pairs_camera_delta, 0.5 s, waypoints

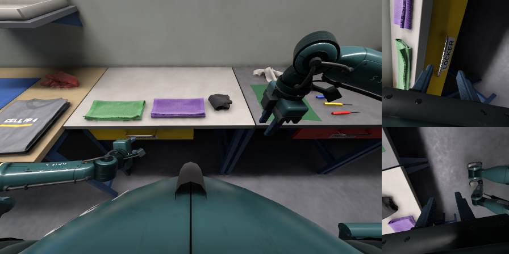R 230 -4 415, 0 64 77, -1 77 -64, 40. L -259 84 619, 0 -20 98, 1 98 20, 49. Base. Head 0 50. Camera 1310, 0 -64 -77

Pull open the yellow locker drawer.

R: position x=+0 y=+0 z=+0 | L: position x=-14 y=-2 z=+46 rotation rx=+8.6 ry=+0.1 rz=+0.0 | base forward=+0 left=+0 turn_left=+0.0
